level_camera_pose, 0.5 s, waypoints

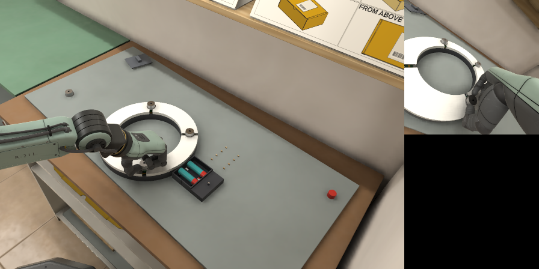R -119 702 546, 0 100 0, 77 0 64, 15, tips 22 32 129, 23 80 131, 8 52 89, -13 48 80. Base. Camera 1510, 4 72 69, 100 -5 0
R470675387500600500577500564015t500500500i500500500m500500500r500500500 B500500500

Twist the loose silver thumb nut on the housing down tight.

R470675387500600500530500596017i499500500
